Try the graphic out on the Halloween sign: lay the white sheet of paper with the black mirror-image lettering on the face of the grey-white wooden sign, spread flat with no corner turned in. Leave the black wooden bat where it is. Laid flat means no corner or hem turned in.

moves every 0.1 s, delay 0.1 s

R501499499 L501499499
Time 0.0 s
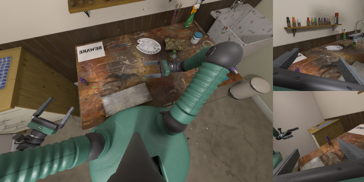C569 R515632341400507495496520598110e575561305 L398624280536507593589528464110e409550220

B495500500
B483499500
B469498500
B456498501
B448498501
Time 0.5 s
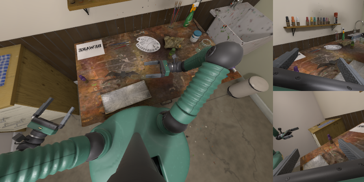C569 R515633340400507495496521598110e575560303 L398624279536507593589528464110e410549218

B446498501
B450498500
B458498500
B471498500
R499500503 B487499500
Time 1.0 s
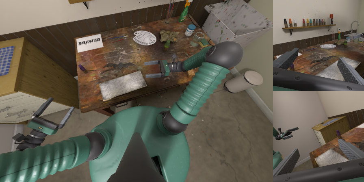C569 R515632342400507495496520598110e574561307 L398624281536507593589528464110e409550222

L499500504 B498503501
B501509502
B501517503
B501524505
B501531506
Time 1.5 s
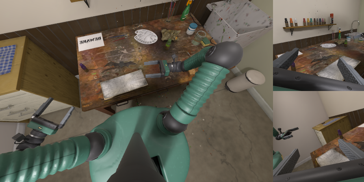C569 R514633341400506495496521598110e573561304 L397624280536508593589528464110e408549219

L495500496 B500537508
B500543509
B500548510
B500553511
B500558512
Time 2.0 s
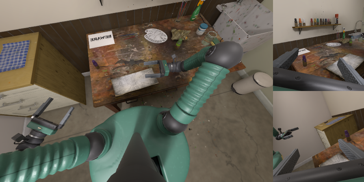C569 R514633341400507495496521598110e573560304 L397624280536507593589528464110e407550219

B501562512
B501565513
B500567514
B500569514
B500570514
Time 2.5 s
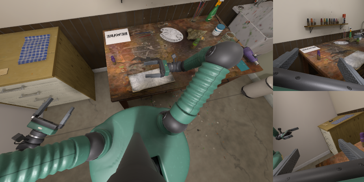C569 R515632341400507495496521598110e578561305 L398624280536507593589528464110e412550221

B500570514
B500569514
B500567514
B500565514
B501562513
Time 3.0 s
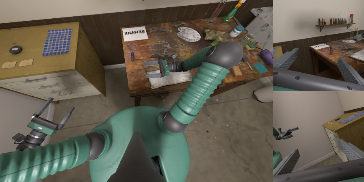C569 R515632341400507495496521598110e575561305 L398624280536507593589528464110e410549220

B501558512
B500554511
B500550510
B500544509
B500537508
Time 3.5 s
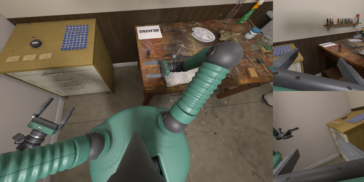C569 R516632341400507495496520598110e579561306 L399624280536507593589528464110e413549221

B500531506
B501524505
B501517503
B500510502
B501504501
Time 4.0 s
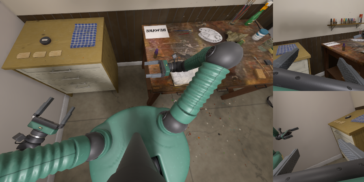C569 R516632341400507495496520598110e577561306 L399624281536507593589528464110e412549221

B507500500
B516500500
B526500500
B536500500
B544501500
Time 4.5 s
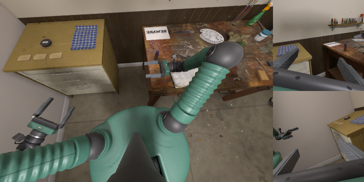C569 R515632342400507495496520598110e574561305 L398624281536507593589528464110e409549219

B551501500
B557500500
B562500500
B565500500
B566500500
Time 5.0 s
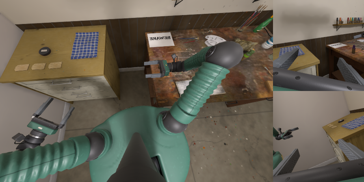C569 R515632341400507495496520598110e574561306 L398624280536507593589528464110e409550220

B566501500
B564501500
B561501500
B556500500
B550500500
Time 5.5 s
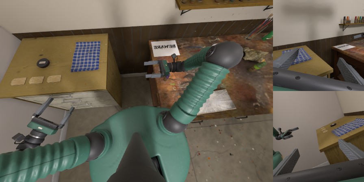C569 R515633341400507495496521598110e575561304 L398624280536507593589528464110e410549219

B542500500
B534500500
B525500500
B515500500
hold
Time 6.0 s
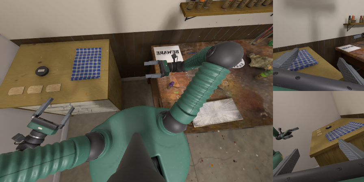C569 R515633340400507495496521598110e575561304 L398624279536507593589528464110e410549218

hold
hold
hold
hold
hold
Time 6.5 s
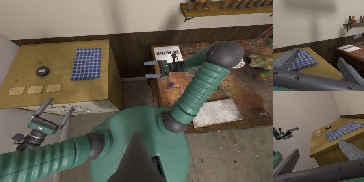C569 R515632341400507495496520598110e575561305 L398624280536507593589528464110e409549220

hold
hold
R506502505499503498492
R512506513497506495484
R519510520495509492500
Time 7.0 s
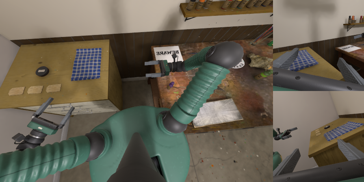C569 R517633343400509497499522598099e575561305 L398624280536507593589528464110e409549220

R524514525494511490493
R526515528494513489500
R527516529494514489492
R527516529493514489500
R528517529493514489492
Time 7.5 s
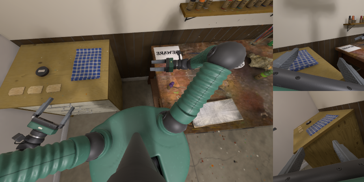C569 R529642357405528516525530592079e575560304 L398624280536507593589528464110e409549220

R528517529493514489500
R528517529493514488492
R528517528494513488500
R528517528494513488492
R528518527493514489500
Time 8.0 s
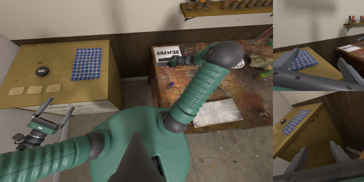C569 R544651373419549533552534579057e574560305 L398624280536507593589528464110e409549220

R528518527493514489492
R528519527493514488500
R528519526494514488493
R528519526494514488500
R528519526493514488492
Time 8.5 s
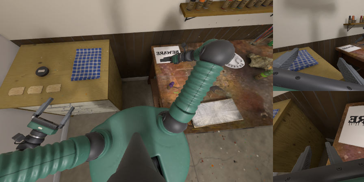C569 R560663389443570543578529556040e570563310 L398624280536507593589528464110e409549220

R528520525493514488500
R528521525493513488492
R527522524494513488500
R527522524494514488500
R527523523493514488500
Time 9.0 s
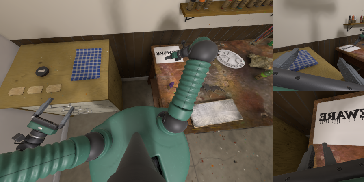C569 R575675403470584544593517532024e563571318 L398624280536507593589528464110e409549220

R526524522493514488500
R525525521493514488500
R524526520494513489500
R521527519496508492500
R518528517
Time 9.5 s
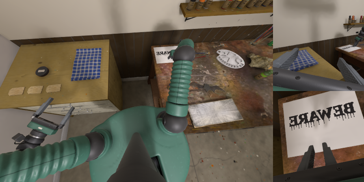C569 R587687413494592538599503511024e557584327 L398624280536507593589528464110e409549220

R514525512500501498500
R510519507
R505510503
hold
hold
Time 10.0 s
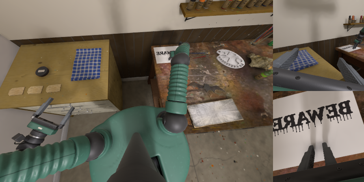C569 R592697418497593537600500509024e560600331 L398624280536507593589528464110e409549220

hold
hold
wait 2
R500497498
hold
hold
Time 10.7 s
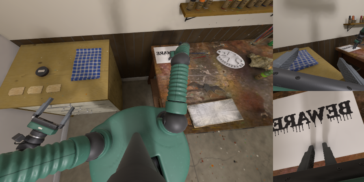C569 R592696418497593538600500509024e560599331 L398624280536507593589528464110e409549220

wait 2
R499500498
R498502497
R498503497
R499503499
R500503499
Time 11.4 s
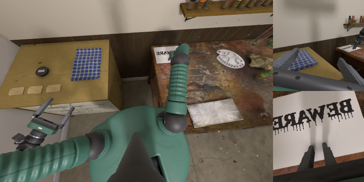C569 R591698417497593537600500509024e560599331 L398624280536507593589528464110e409549220

R500499499
hold
hold
hold
hold
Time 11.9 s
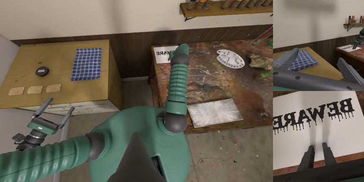C569 R591698418497593537600500509024e560599331 L398624280536507593589528464110e409549220

hold
R501500499
R501502499500500500495
hold
R501502499499500500492
hold
R500502499499500500497
hold
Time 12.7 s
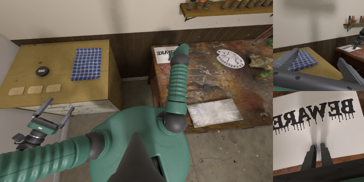C569 R591698418497593537600500509014e560600331 L398624280536507593589528464110e409549220

R500502499499500500497
hold
R500502499499500500497
hold
R501502500
